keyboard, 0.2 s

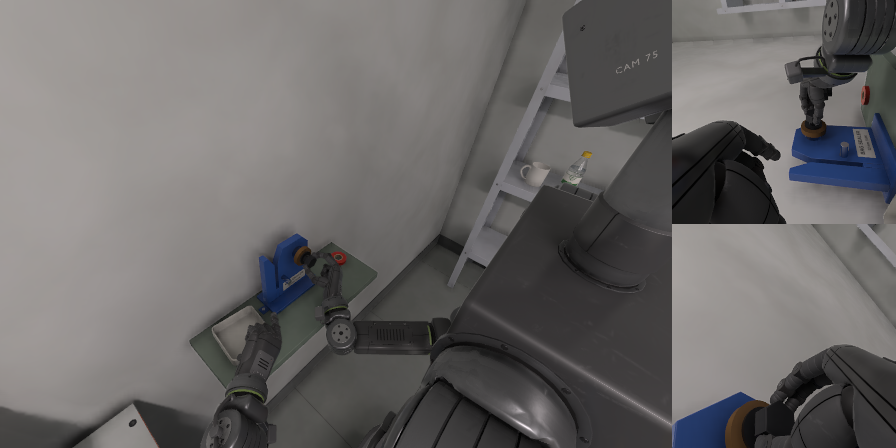R -20 575 561, -75 0 66, 59 -45 67, 23, tips 14 21 104, 20 57 105, 6 57 105, -8 34 49, -18 34 44. L -115 569 342, -42 50 76, -57 50 -65, 60, tips 13 11 103, 13 -89 104, 5 -36 63, -9 -34 55, -18 -32 50. Base. Camera 715, 5 62 78, 100 -7 0

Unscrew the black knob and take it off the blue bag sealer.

R> f1 i18 l16 x15
